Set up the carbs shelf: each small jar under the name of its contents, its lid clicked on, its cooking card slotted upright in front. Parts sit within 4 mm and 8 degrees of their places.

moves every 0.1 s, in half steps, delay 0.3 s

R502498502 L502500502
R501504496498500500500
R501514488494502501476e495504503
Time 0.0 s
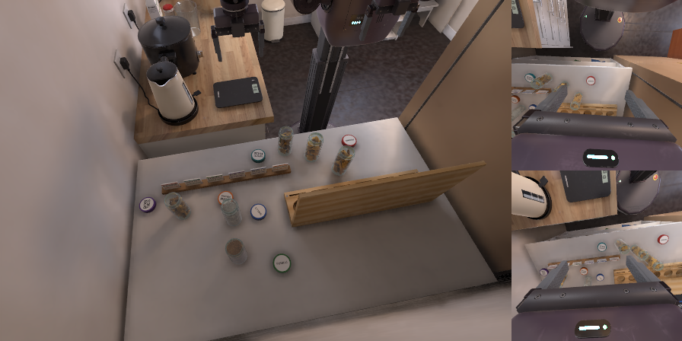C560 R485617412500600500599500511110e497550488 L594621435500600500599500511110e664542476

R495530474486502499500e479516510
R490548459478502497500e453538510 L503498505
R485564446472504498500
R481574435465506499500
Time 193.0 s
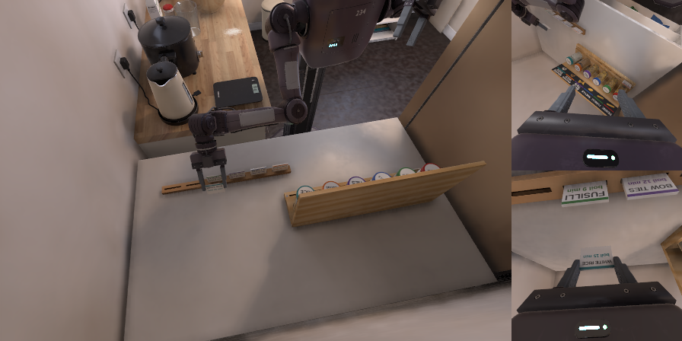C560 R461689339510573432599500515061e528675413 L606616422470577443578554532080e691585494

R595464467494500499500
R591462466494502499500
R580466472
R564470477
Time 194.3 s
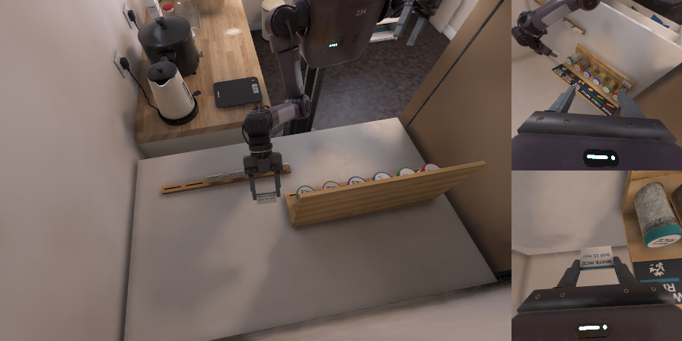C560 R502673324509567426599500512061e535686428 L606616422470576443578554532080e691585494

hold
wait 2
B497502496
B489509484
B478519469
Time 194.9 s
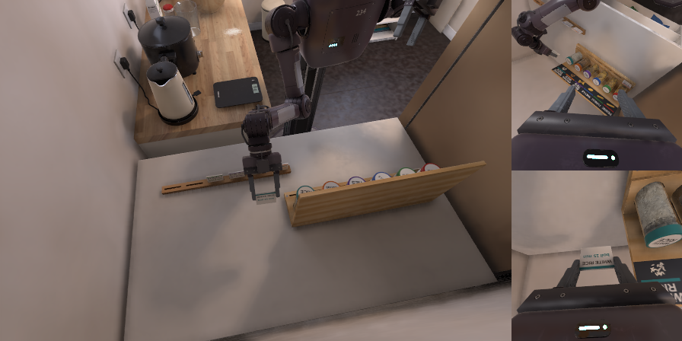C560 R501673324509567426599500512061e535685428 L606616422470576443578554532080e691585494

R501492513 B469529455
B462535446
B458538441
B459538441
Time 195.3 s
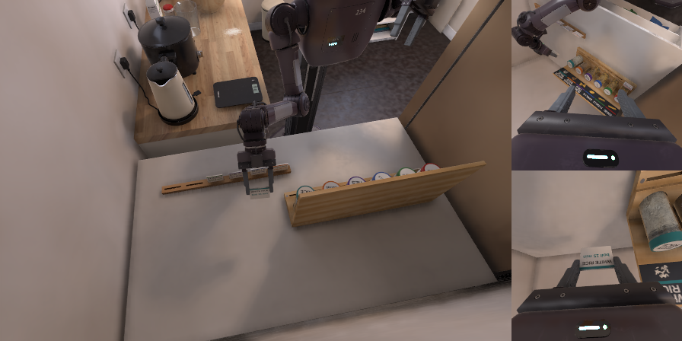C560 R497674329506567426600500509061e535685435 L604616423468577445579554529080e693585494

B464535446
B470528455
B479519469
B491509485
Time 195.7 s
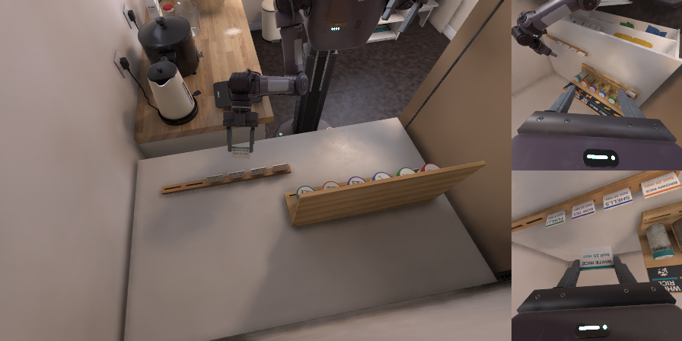C560 R479672371492566426599500490061e536685463 L603616443458576451583555513080e702585493

hold
hold
hold
R501496506
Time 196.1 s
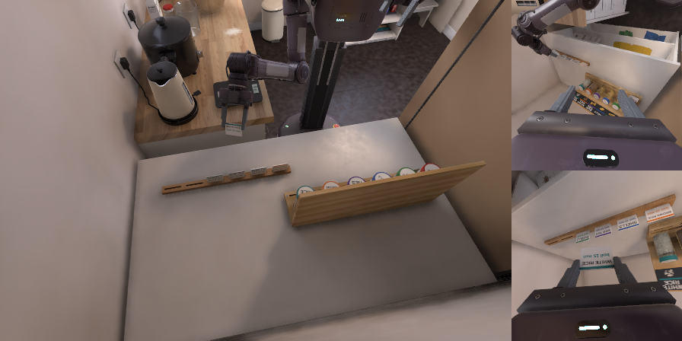C560 R474672392484566427598500479061e538685479 L604616451453576456584555505080e707585491

hold
hold
hold
hold
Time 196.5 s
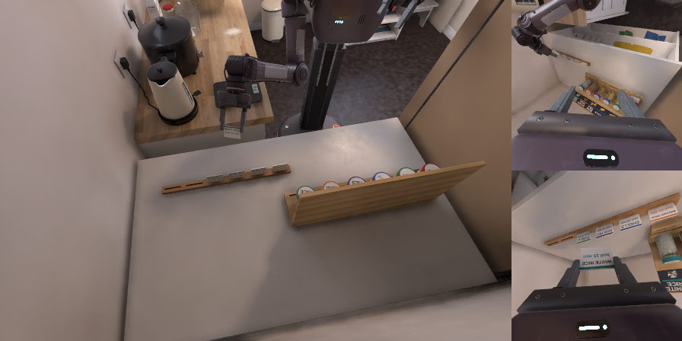C560 R472674390485567427598500480061e538685478 L602616449453577456584554505080e707585491

hold
R510504492500498500500
R526508483500494498500
R546518467500490498500
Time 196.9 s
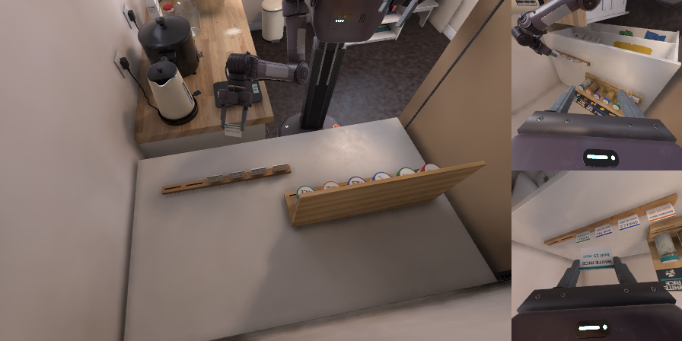C560 R473673391485567427598500480061e538685478 L603616450453576456584554505080e707585491

R564526450500488498500
R574534440503486497500
R577534435503484497500
R579534435503484497500
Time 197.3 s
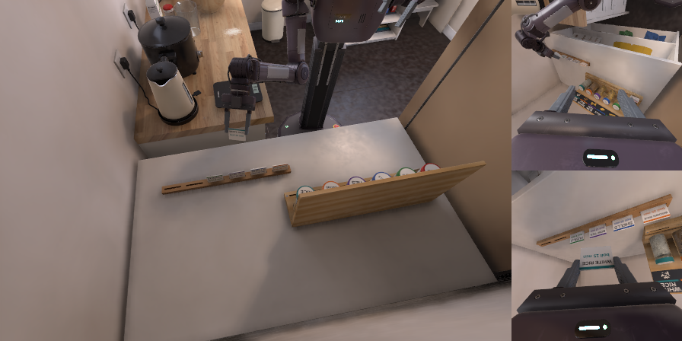C560 R478676386488567427599499484061e539686479 L603616450453576456584554505080e707585491

R579534437501484496500
R581534436501484496500
R581534436503484497500
R579532435503484497500
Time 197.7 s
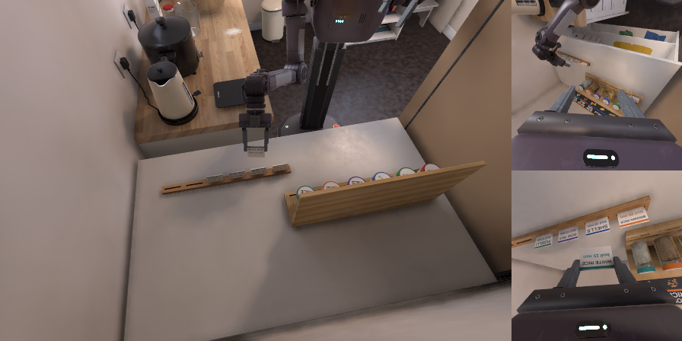C560 R496684372498569428600497495061e538686479 L603616450453576456584554505080e707585491

R577532437501484496500
R572532442501484496500
R567528447503486497500
R549518461502490498500
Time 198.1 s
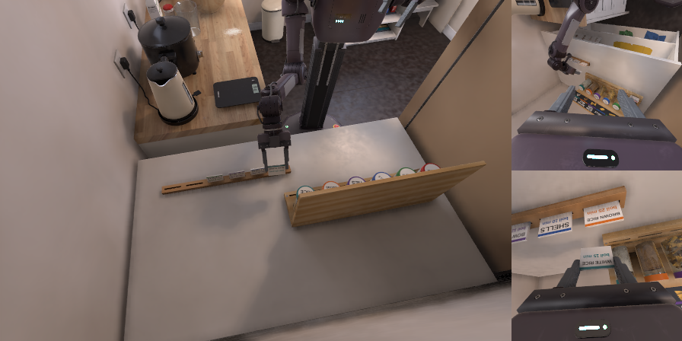C560 R514692357509571430600494507061e537683475 L603616450453576456584554505080e707585491

R529510478500494498500
R514502491
hold
hold
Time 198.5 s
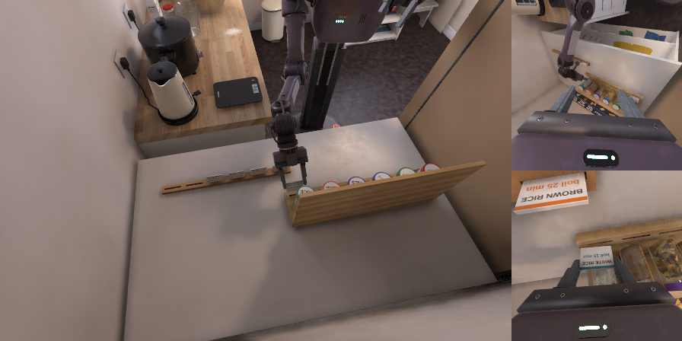C560 R528699345518572433598492517061e537677468 L603616450453576456584554505080e707585491

hold
R500504500
R500508498
R498508500
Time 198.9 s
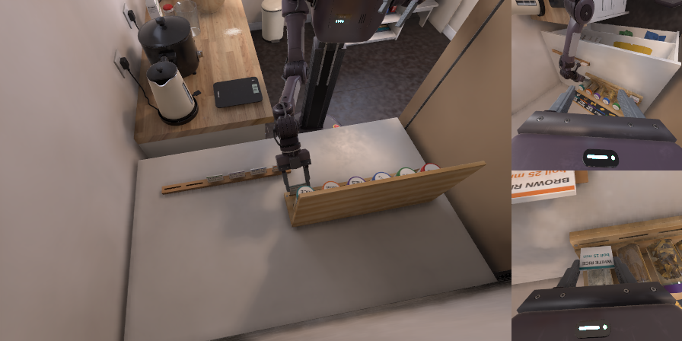C560 R530699343519572433598491518061e537676467 L603616450453576456584554505080e707585491

R498506502
R499506504
R499504506
R499502506
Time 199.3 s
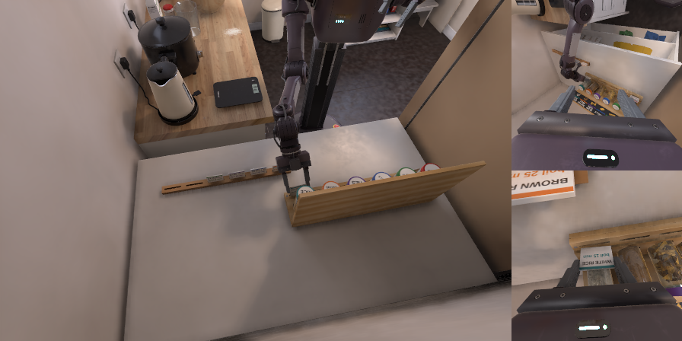C560 R530701343519572433598491518061e536676467 L603616450453576456584554505080e707585491

R498504508
R496504507
R497504505503500503500
R498504500512500509500
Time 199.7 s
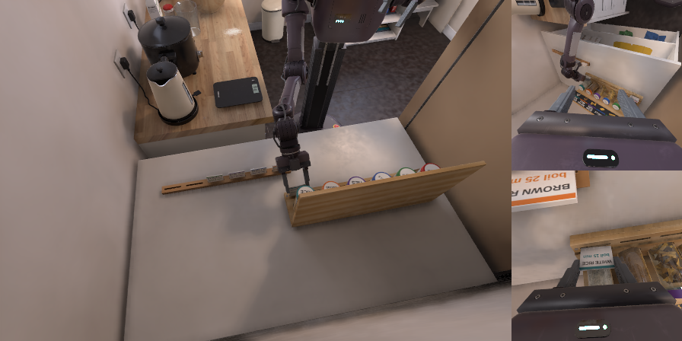C560 R530702343519571432598492518061e536677468 L603616450453576456584554505080e707585491

R501506496522500513500
R501504494524500513500
R501506494522502513500
R502506498512502509500
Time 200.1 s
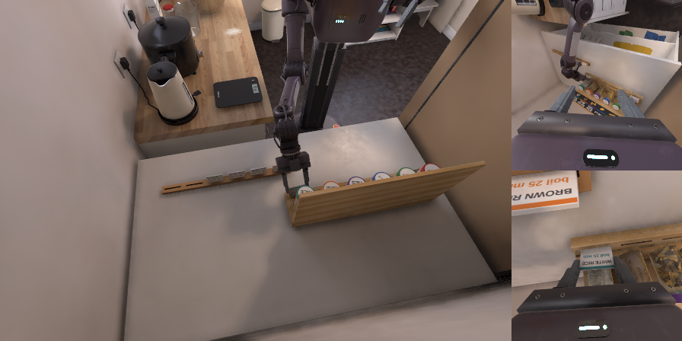C560 R530703343517575435598494518061e535676467 L603616450453576456584554505080e707585491

R502506500
hold
hold
hold
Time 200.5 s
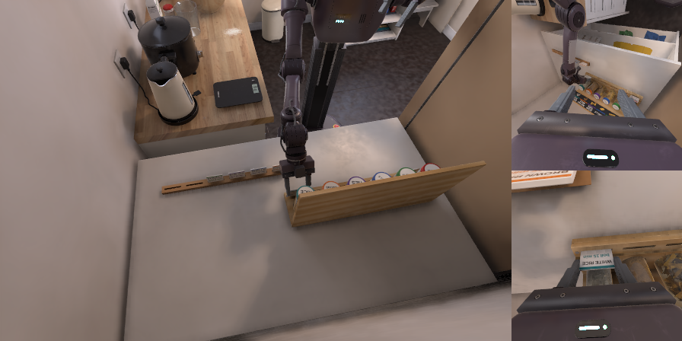C560 R531705342509585448599500517061e532669460 L603616450453576456584554505080e707585491

hold
hold
R500500502500500500514
hold
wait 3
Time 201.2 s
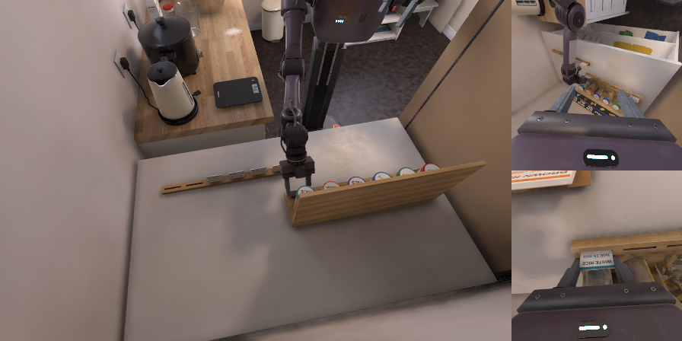C560 R531705342509585448599500517061e532669460 L603616450453576456584554505080e707585491

hold
R499496504
hold
hold
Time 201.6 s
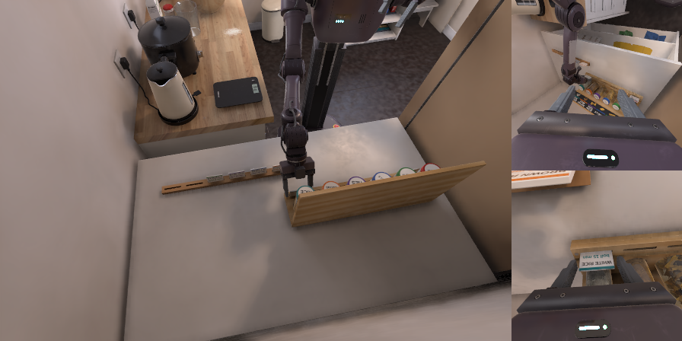C560 R531706341509585448599500517075e532669460 L603616450453576456584554505080e707585491

hold
hold
R497482512
R493466523
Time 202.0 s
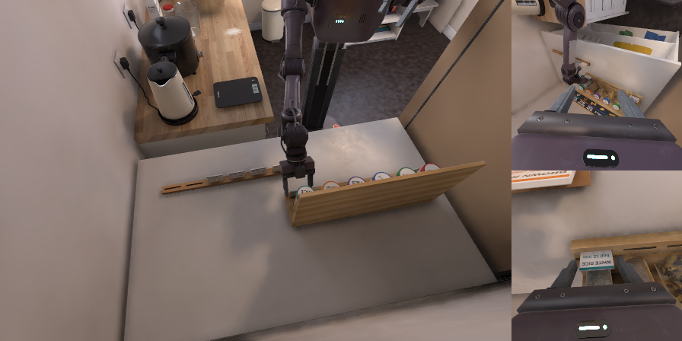C560 R531706342509585448599500517075e532669460 L603616450453576456584554505080e707585491

R475462531
R450466534
R423480535
R405492535
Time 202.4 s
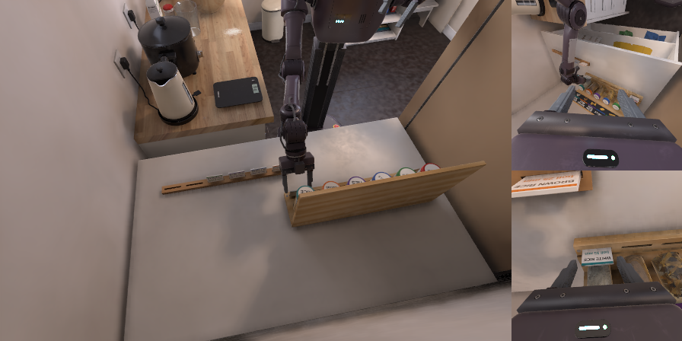C560 R530701344509585447599500517075e533671462 L603616450453576456584554505080e707585491

R398496538
R398494539502500500500
R399494544
R400492546502502500500
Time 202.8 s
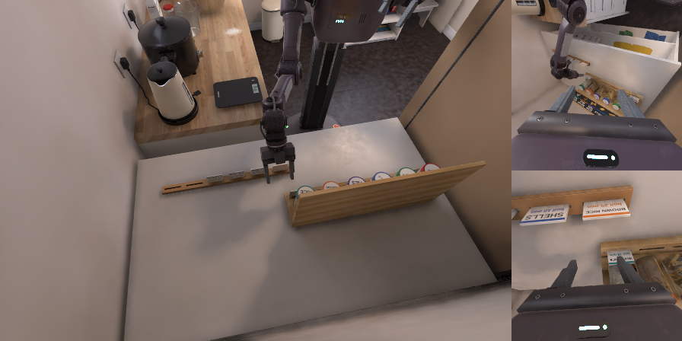C560 R512697352509585447599500517075e530674465 L603616450453576456584554505080e707585491

R402492549504502501500
R408494550506500501500
R423496543506500501500
R444496531
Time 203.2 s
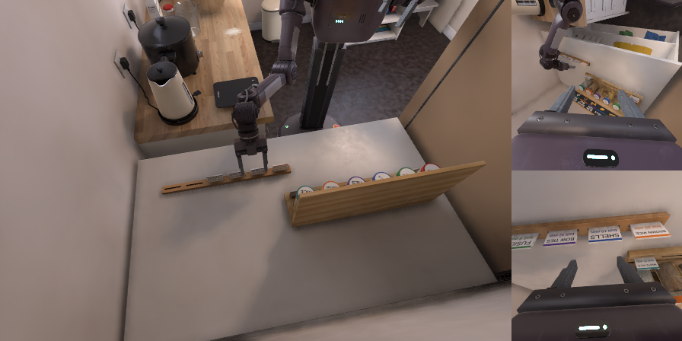C560 R489696361508585449599500516075e524674466 L603616450453576456584554505080e707585491

R472496517502500500500
hold
R502498502
hold
